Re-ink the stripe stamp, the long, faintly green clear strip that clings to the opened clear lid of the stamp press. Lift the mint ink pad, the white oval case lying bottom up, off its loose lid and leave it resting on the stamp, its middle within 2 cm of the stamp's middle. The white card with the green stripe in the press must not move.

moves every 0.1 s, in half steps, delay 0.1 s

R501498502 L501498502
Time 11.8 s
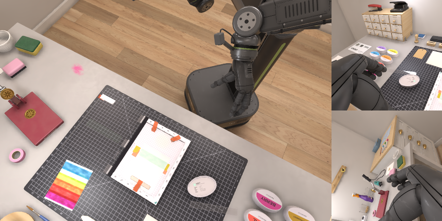C565 R477646437460486410411531535081t513490603i518589604m503590605r489590602l476588586e549706500 L541640322457588478454500589080t513510603i518411604m503411605r489410602l476412586e617571348

Lm500501500
Li498500500m500516499r500509501l500502501
Li497500500m500537488r500536496l502520506
Li496500500m501547468r502553473l505545497
Li497500500m502534463r502543457l506551473
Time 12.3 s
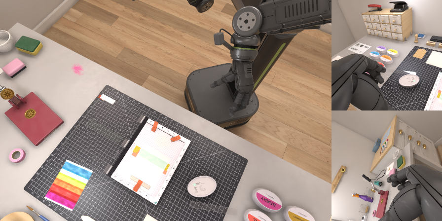C565 R477646437460486410411531535081t513490603i518589604m503590605r489590602l476588586e548706499 L540640322457588478454500589073t513510603i515411604m503439599r489435601l478425591e617571348

Lr502519463l503531461
Ll501510471
Lm500501495l501500489
Lm500500496r500500496l501500495
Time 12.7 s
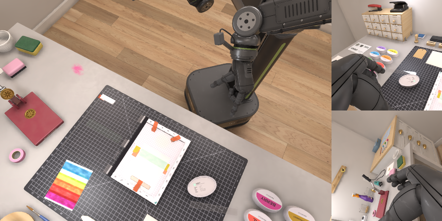C565 R477646437460486410411531535081t513490603i518589604m503590605r489590602l476588586e548706499 L540640322457588478454500589060t513511603i513411604m505463566r491467559l482468554e617571348

L504498498r500499497l500499497
L505498485500500504500
L509498459502498510500r500500499l500500499
L515500427502496514500e546544465
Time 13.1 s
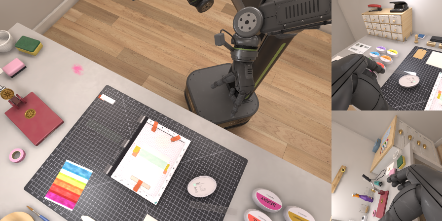C565 R477646437460486410411531535081t513490603i518589604m503590605r489590602l476588586e548706499 L541640321457587478454500589061t513511603i513411604m505463563r491466556l482467551e617572348

L524510392503496518500e560568451
R503500501 L533528367503498518500e568592439
L537556352503500518500e566614431
L539588351503504512500e557632428
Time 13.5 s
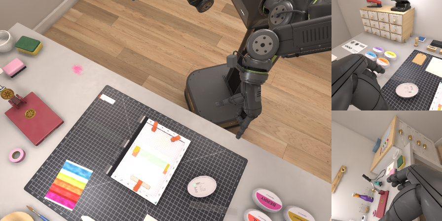C565 R477646437460486410411531535081t513490603i518589604m503590605r489590602l476588586e548706500 L544642304449584480454493588061t513511603i513411604m505463563r492466556l482467550e625580341

L531620363500510504500e539644427
L516642385498516496500e518646429
L499654411495522489500e499642435
L483650440491528484500e481626445
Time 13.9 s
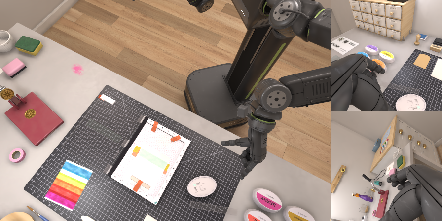C565 R477646437460486410411531535081t513490603i518589604m503590605r489590602l476588586e548706500 L548660283445582484459490591061t513511603i513411604m505463563r492466556l482467550e633602330

L474636463490530482500e468606455
L470610480489528483500e471580467
L475578491490522487500e473554477
L483546496e479534485
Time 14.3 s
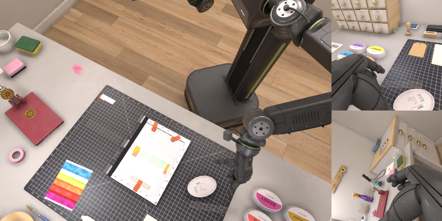C565 R477646437460486410411531535081t513490603i518589604m503590605r489590602l476588586e548706500 L544681276451586489473497596061t513511603i513411604m505463563r492466556l482467550e630619322

L492520501496506495500
L498506501
L501500502
hold
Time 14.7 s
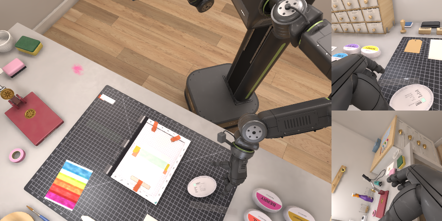C565 R477646437460486410411531535081t513490603i518589604m503590605r489590602l476588586e549706500 L542685276453587489477500597061t513511603i513411604m505463563r492466556l482467550e628623321

hold
hold
hold
L502496506
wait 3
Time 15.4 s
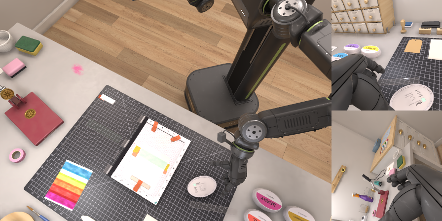C565 R477646437460486410411531535081t513490603i518589604m503590605r489590602l476588586e549706500 L542685276453587489477500597061t513511603i513411604m505463563r492466556l482467550e628623321

hold
L495512498
L487528495
L476552490500498500500
L469566487
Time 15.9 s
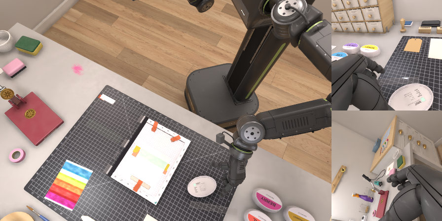C565 R477646437460486410411531535081t513490603i518589604m503590605r489590602l476588586e549706500 L541687275453587489477500597061t513511603i513411604m505463563r492466556l482467550e627624320

L465574489500496500500
L467570490
L471556493
L479542496
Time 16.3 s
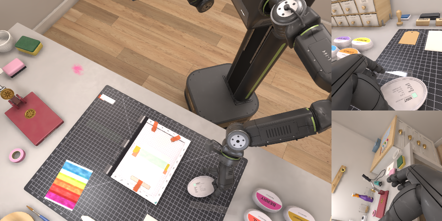C565 R477646437460486410411531535081t513490603i518589604m503590605r489590602l476588586e549706500 L536699273453587488475500597061t513511603i513411604m505463563r492466556l482467550e619630317

L487524499
hold
hold
hold
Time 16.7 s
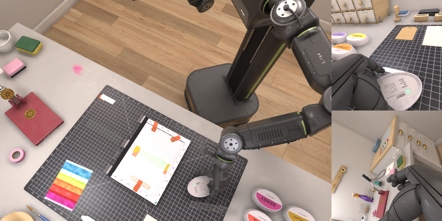C565 R477646437460486410411531535081t513490603i518589604m503590605r489590602l476588586e549706500 L533703273453587488475500597061t513511603i513411604m505463563r492466556l482467550e615633316

hold
Lt500495501i500505501
Lt500489501i500511501
Lt500488501i500513501
Li500506500
Lt500495500i500505500
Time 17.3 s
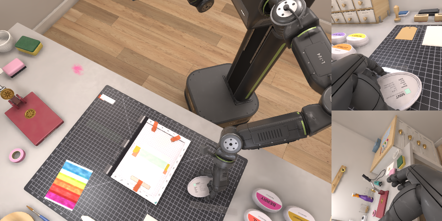C565 R477646437460486410411531535081t513490603i518589604m503590605r489590602l476588586e549706500 L533703273453587488475500597044t513500605i513423605m505463563r492466556l482467550e615633316

Li500505500
Lt500488500i500514500m500500498r500500498l500500498
Lt501479499i501521499m500500497l501500498
Lt501477499i501522499r500500497
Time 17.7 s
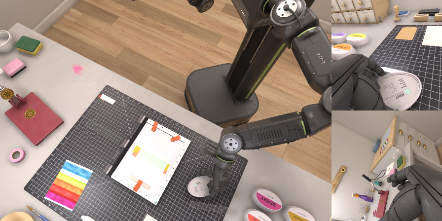C565 R477646437460486410411531535081t513490603i518589604m503590605r489590602l476588586e549706500 L533703273453587488475500597041t512498604i513426605m505463561r492467555l482467549e615633316

Lt502475498i502523498m500500497l501499498
L503492501t501477499i501522498r500500498
L501480502t501476498m500500497r500500498l500500498
L493464505500502500500i501523497r500500498l500500498
L479446513500504500500
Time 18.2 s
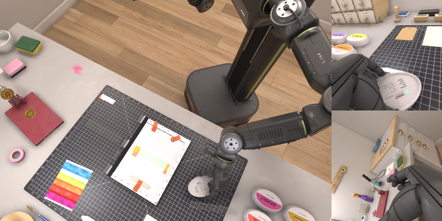C565 R477646437460486410411531535081t513490603i518589604m503590605r489590602l476588586e549706500 L533702273453587488475500597040t512497604i512426605m505463558r492467552l482467546e615633316

L457438527500508500500m500500498r500500498l500500498
L429436543500516500500
L406442555500522500500t501478498i503522498m500500498r500499498l500499498
L390452564500526500500t501479499i503521499m500500498
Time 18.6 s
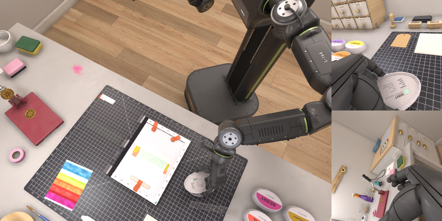C565 R477646437460486410411531535081t513490603i518589604m503590605r489590602l476588586e549706500 L528694276453588490479500598040t512497604i512426605m505463555r492467549l482467544e614632316

L381462568498530501500t501480499i502520499m500499498
L376470572498534501500i501519498r500499499l500499499
L374476573499536503500t501478499i501522498
L374482573501538502500t502477498i502523497
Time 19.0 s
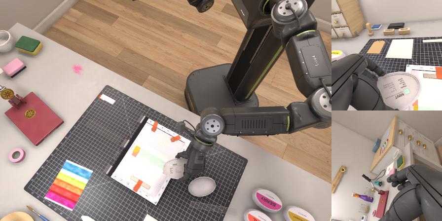C565 R477646437460486410411531535081t513490603i518589604m503590605r489590602l476588586e549706500 L510688286452588497494500600040t512497604i513426605m505462553r492466548l482465543e604637315

L374488573501538502500r500499499e406528505
L374494573501538502500i502522498
L374498573498538501500t501479499i501520498
L372502573498538501500t501481499i501519499
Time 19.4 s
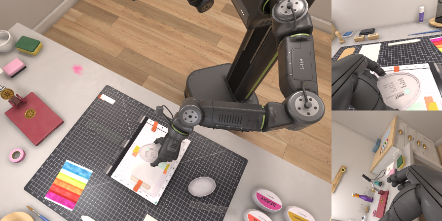C565 R477646437460486410411531535081t513490603i518589604m503590605r489590602l476588586e549706500 L490686298452588507514499599040t513497604i513426605m505462553r492464547l482465542e590642315

L372506573498538501500t501482499i501518499
L372512573499536503500i501517499
L374518573499534503500t500480499i501519498
L378524571499530503500i501520498
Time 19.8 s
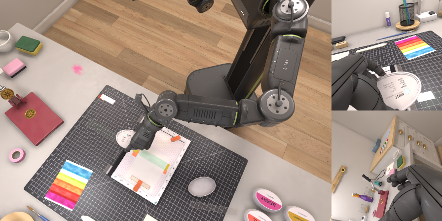C565 R477646437460486410411531535081t513490603i518589604m503590605r489590602l476588586e549706499 L470687309455588517534500594041t513497604i513426605m505462553r492464547l482465542e574646319

L387534567499524503500
L403540558499520503500t501481499i501518499
L425544544t501483499i501517499
L450546532t501483500
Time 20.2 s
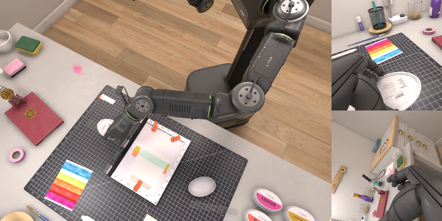C565 R477646437460486410411531535081t513490603i518589604m503590605r489590602l476588586e549706499 L451692320458588524548500588041t512497604i512426605m505462553r492464547l482465542e558650328

L473538518t501484500i501516500
L489524509
L497510503498500501500t501482499i501517499
Lt502478499i502522498
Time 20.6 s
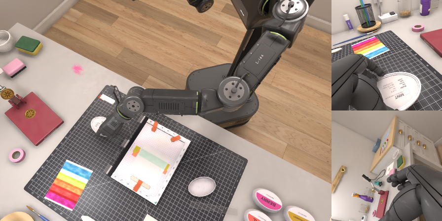C565 R477646437460486410411531535081t513490603i518589604m503590605r489590602l476588586e549706499 L445698324458587525551500586041t512497604i512426605m505462553r492464547l482465542e551653334

Lt502476498i502523497
hold
hold
L502500499t501478499i502521498
L501504497t501480499i502519499
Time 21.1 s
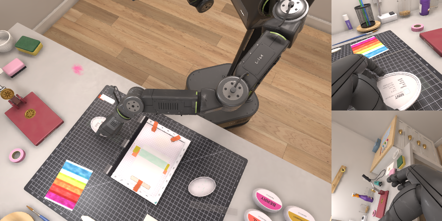C565 R477646437460486410411531535081t513490603i518589604m503590605r489590602l476588586e549706500 L444699324458587524551501586040t513497604i512426605m505462553r492464547l482465542e551653334

L499508498t501481499i502518499
L499510498t501482499i501517499
L499510498t501480499i501519499
L499510498
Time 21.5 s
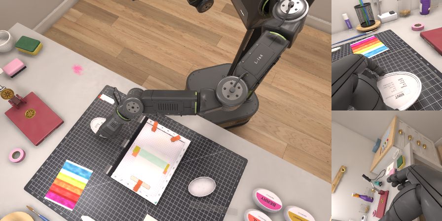C565 R477646437460486410411531535081t513490603i518589604m503590605r489590602l476588586e549706500 L444700324458587524551500586041t512497604i513426605m505462553r492464547l482465542e550653334

L502510499
L501510502t501478499i501521498
L503510501t501477498i501523497
L501512502
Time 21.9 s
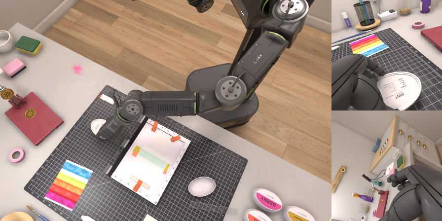C565 R477646437460486410411531535081t513490603i518589604m503590605r489590602l476588586e549706500 L444702323458587524551501586040t513497604i513426605m505462553r492464547l482465542e550654335

L501512502i501522498
L501498502t501480499i501520498
Lt500482499i500519499
hold
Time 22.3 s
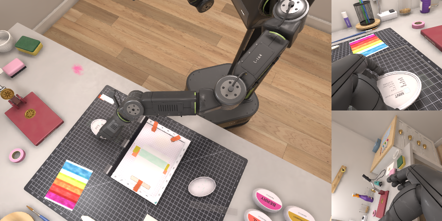C565 R477646437460486410411531535081t513490603i518589604m503590605r489590602l476588586e549706500 L444703323458587524551501586040t513496604i513426605m505462553r492464547l482465542e550654335

Li501519499
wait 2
Lt501486500i501514500
Lt500495500i500505500
Lt500501500i500499500
Lt500501500i500499500
Lt500501500i500498500
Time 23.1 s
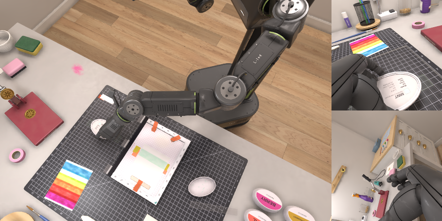C565 R477646437460486410411531535081t513490603i518589604m503590605r489590602l476588586e549706500 L444702323458587524551501586043t513499604i513424605m505462553r492464547l482465542e550654335

Lt500502500i500498500
Lt500505500i500495500m500500501r500501501l500500501
Lt500507500i500492500m500501505r500502503l500501503
Lt500505500i500494500m500502506r500501505l501503504
Lm500501506l500501503
L503496501m500500505r500500502
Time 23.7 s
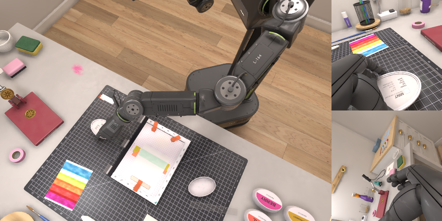C565 R477646437460486410411531535081t513490603i518589604m503590605r489590602l476588586e549706500 L444703323458587524551501586054t513506604i513415605m505463557r492466550l482466545e550654335

L503486501r500500503l500500501
L505474502l500500501
L506454500l500500501
L510434498r500500502l500500501
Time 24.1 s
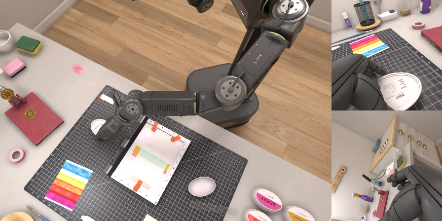C565 R477646437460486410411531535081t513490603i518589604m503590605r489590602l476588586e549706500 L444701323458587524551501586054t513506604i513415605m505464562r492466553l482467547e550654335

L518414492l501501503
L526398489
L533394486
L536398483
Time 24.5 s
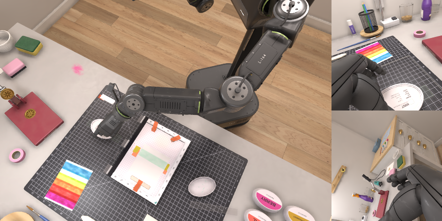C565 R477646437460486410411531535081t513490603i518589604m503590605r489590602l476588586e549706500 L446690322458587524551501586054t513506604i513415605m505464562r492466555l482467550e553649331

L534412483
L529430488
L520454491
hold
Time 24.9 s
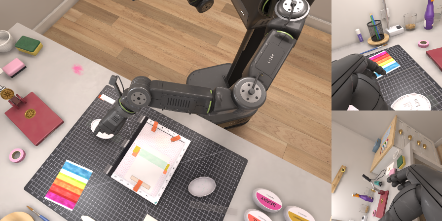C565 R477646437460486410411531535081t513490603i518589604m503590605r489590602l476588586e549706500 L451675319458587524551501586054t513506604i513415605m505464562r492466555l482468550e558643326

hold
hold
hold
hold
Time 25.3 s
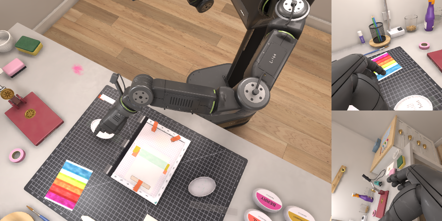C565 R477646437460486410411531535081t513490603i518589604m503590605r489590602l476588586e549706500 L452673318458587524551501586054t513506604i513415605m505463562r492466555l482468550e559642326

hold
hold
hold
hold
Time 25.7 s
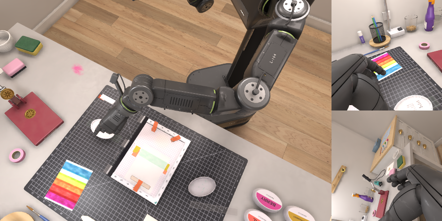C565 R477646437460486410411531535081t513490603i518589604m503590605r489590602l476588586e549706500 L452673318458587524551501586054t513506604i513415605m505464562r492466555l482468550e559642326

hold
hold
hold
hold
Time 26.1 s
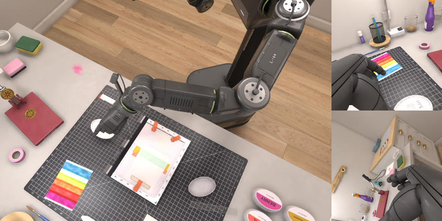C565 R477646437460486410411531535081t513490603i518589604m503590605r489590602l476588586e549706500 L452673318458587524551501586054t513506604i513415605m505464562r492466555l482468550e559642326

done
